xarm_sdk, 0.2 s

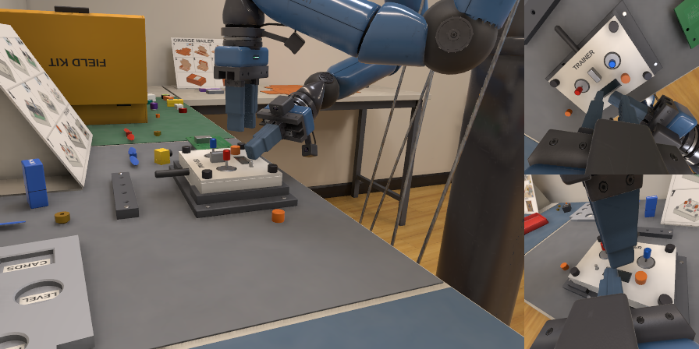R 370 -44 63, 76 52 -39, 57 -82 0, 0. L 392 -47 111, 0 0 -100, -69 -72 0, 28. Base. Camera 543 634 238, -26 -92 -30, -96 26 3
right.set_servo_cartesian([369.9, -44.4, 63.3, 179.6, -66.8, 35.1])
right.set_gripper_position(0)
left.set_servo_cartesian([391.7, -46.6, 111.3, -179.9, -0.1, -43.8])
left.set_gripper_position(252)
base.move(0.0, 0.0, 0.0)

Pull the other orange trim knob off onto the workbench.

right.set_servo_cartesian([368.9, -45.5, 56.4, 179.8, -65.8, 35.0])
left.set_servo_cartesian([394.4, -71.7, 108.0, -179.9, 0.0, -59.8])
base.move(0.0, -0.1, 0.0)
